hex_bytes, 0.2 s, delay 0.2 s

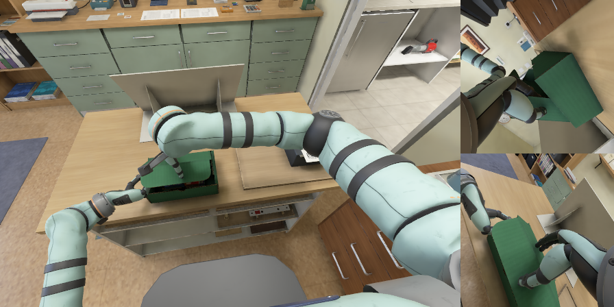R -148 441 294, 7 99 -11, -56 13 82, 64, tips 12 1 104, 17 77 105, 4 77 105. L -246 501 300, 17 16 97, -98 8 16, 2, tips 12 -31 103, 17 -44 105, 3 -46 104. Base. Head -8 50. Camera 1451, 1 79 61, 100 -1 0

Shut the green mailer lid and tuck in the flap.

8008008008008008003578008008008008008008008008007FD7F87958008008009C980D8AA81980070980680076D80C800800800800800
